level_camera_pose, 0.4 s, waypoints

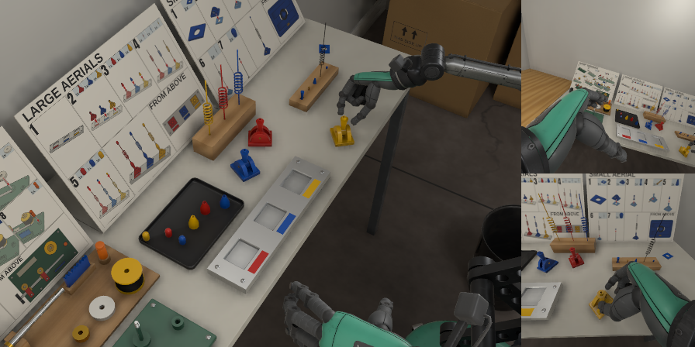R 198 1013 1053, -44 82 -38, -64 1 76, 14, tips 15 26 124, 16 67 125, 6 43 74, -10 40 66, -22 39 60. L 99 710 403, -4 57 82, 98 17 -6, 96, tips 15 12 123, 21 -106 124, 4 -106 125, -13 -107 122, -28 -104 102. Base. Camera 1081, 0 76 65, 100 0 0
R549753513456582462436501576014t500500500i500500500m500500500r500500500l500500500 L525677351496557582598517494096t500500500i500500500m500500500r500500500l500500500 B500500500

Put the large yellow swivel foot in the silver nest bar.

R547757512456582462436501577004t500508500i499493500m500500499r500500499l501500499
